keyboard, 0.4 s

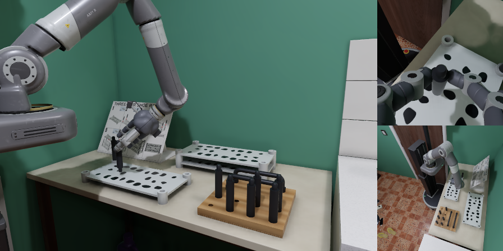R -264 261 928, -77 64 -1, -2 0 100, 16, tips 0 -21 175, 30 95 176, 0 19 177, -30 95 176. Camera 410, 0 20 98, 100 2 0

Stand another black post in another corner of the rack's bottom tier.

> a91 r4 w15 e16 x15
